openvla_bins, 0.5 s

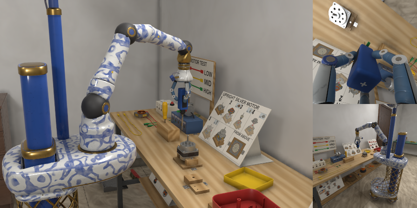R 131 -27 1626, -2 97 24, -33 -24 92, 41, tips 0 -27 146, 25 12 144, -27 14 145. Base. Camera 656, 0 -97 -25

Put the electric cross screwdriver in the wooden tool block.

99 105 216 128 128 127 47 128 129 127 128 129 128 128 128 127 128 128 128
